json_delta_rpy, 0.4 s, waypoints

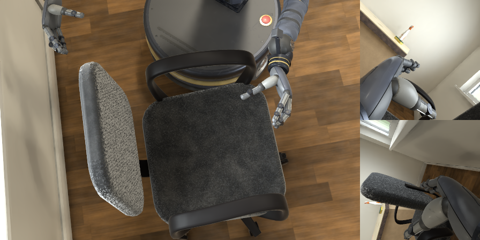R 501 -125 767, 6 100 6, 92 -3 -39, 96, tips 15 -12 123, 21 106 124, 4 106 125, -13 107 122, -28 104 102. L 385 451 750, 98 -18 4, -17 -96 -24, 96, tips 15 12 123, 21 -106 124, 4 -106 125, -13 -107 122, -28 -104 102. Camera 880 701 2254, -22 -26 -94, -58 81 -9

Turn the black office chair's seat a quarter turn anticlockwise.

{"right": {"position": {"x": 0.0, "y": -0.1, "z": -0.1}}, "left": {"grip": 0.50, "thumb": {"thumb_x": 54.9, "thumb_y": -99.6, "thumb_z": -38.9}, "index": {"index_x": 5.6, "index_y": -34.7, "index_z": -24.1}, "middle": {"middle_x": -0.1, "middle_y": -43.5, "middle_z": -19.6}, "ring": {"ring_x": -3.6, "ring_y": -32.0, "ring_z": -18.3}, "little": {"little_x": -8.3, "little_y": -12.8, "little_z": -10.7}}}
